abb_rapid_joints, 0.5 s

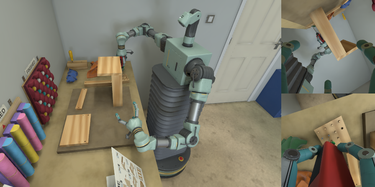R joints 82 89 -87 119 -125 105 142, 327 -469 170, -3 0 -100, 82 57 -2, 38, tips 0 -23 146, 26 15 146, -24 13 145. L joints 16 30 -6 92 -92 98 -16, 445 145 172, 4 -100 -3, 100 4 1, 128, tips 0 72 146, 62 -36 147, -62 -37 147. Torso joints 427. Base. Camera 653 827 900, -30 -72 -63, -94 33 6
T_ROB_R: MoveAbsJ [82.3,89.1,-87.2,118.8,-124.9,105.3,141.7], vmax, fine, tool0;
T_ROB_R: g_MoveTo 38.1;
T_ROB_R: Set_thumb [0.0,-23.1,145.7];
T_ROB_R: Set_index [26.5,14.9,145.9];
T_ROB_R: Set_middle [-24.3,13.1,145.5];
T_ROB_L: MoveAbsJ [16.4,30.1,-6.5,91.7,-92.3,98.5,-15.9], vmax, fine, tool0;
T_ROB_L: g_MoveTo 128.0;
T_ROB_L: Set_thumb [0.0,72.2,146.5];
T_ROB_L: Set_index [61.7,-36.3,146.9];
T_ROB_L: Set_middle [-62.2,-36.6,146.7];
Set_torso [427.4];
Set_base [0.0,0.0,0.0];

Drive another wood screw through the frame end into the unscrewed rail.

T_ROB_R: MoveAbsJ [82.0,89.1,-87.4,118.6,-124.8,105.1,141.6], vmax, fine, tool0;
T_ROB_R: g_MoveTo 23.5;
T_ROB_R: Set_thumb [0.0,13.9,121.7];
T_ROB_R: Set_index [-18.6,-10.7,109.9];
T_ROB_R: Set_middle [18.8,-10.5,110.5];
T_ROB_L: MoveAbsJ [16.6,30.1,-6.6,91.5,-92.4,98.5,-15.9], vmax, fine, tool0;
T_ROB_L: g_MoveTo 128.8;
T_ROB_L: Set_index [62.4,-37.3,146.6];
T_ROB_L: Set_middle [-62.2,-36.7,146.3];
Set_base [-0.1,0.0,0.0];
